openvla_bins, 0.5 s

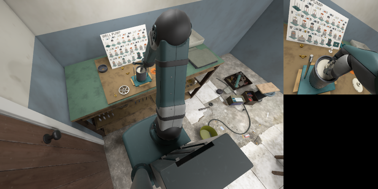R -2 -209 872, -24 45 86, 15 -86 49, 7, tips 16 30 125, 15 61 126, 6 44 68. Base. Head -24 60. Camera 797, 0 -50 -86

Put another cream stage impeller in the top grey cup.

128 128 128 128 128 128 45 128 118 129 127 139 129 128 128 130 128 128 128 128 128
